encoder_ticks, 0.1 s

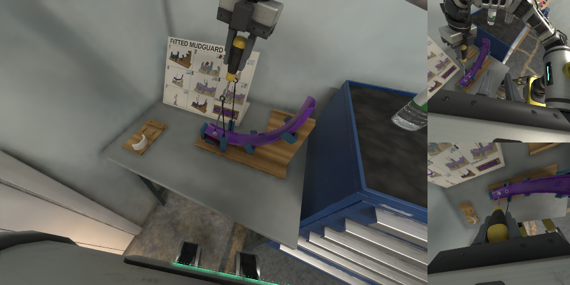R joints 108 8 -89 65 -72 90 -102, 508 23 1097, 5 18 -98, -32 -93 -19, 29. L joints -14 122 45 107 -13 68 -46, 343 144 1260, 5 -78 -63, -99 -11 6, 25. Torso joints 397. Base. Head 9 51. Camera 115 12 1264, 62 10 -78, 16 -99 0
3279,2140,1034,2787,1226,3075,885,29,1886,3437,2555,3268,1901,2827,1519,25,397,0,0,2048,2152,2629

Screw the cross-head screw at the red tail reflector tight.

3259,2158,1066,2814,1205,3079,592,19,1886,3437,2555,3268,1902,2826,1519,25,397,0,0,2048,2152,2629
